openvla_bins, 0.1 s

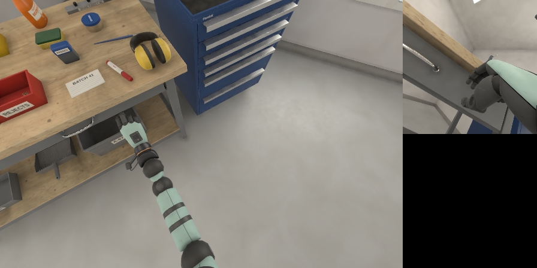R -318 -52 679, -47 -56 68, -23 -67 -70, 32, tips 15 25 124, 23 75 126, 5 71 126, -11 40 66, -27 38 60. Base. Head -11 69. Camera 1193, 0 -36 -93

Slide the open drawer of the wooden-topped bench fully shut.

136 139 122 128 128 128 81 128 128 128 128 128 128 128 128 128 128 128 128 128 128 128 128 128 128 128 128
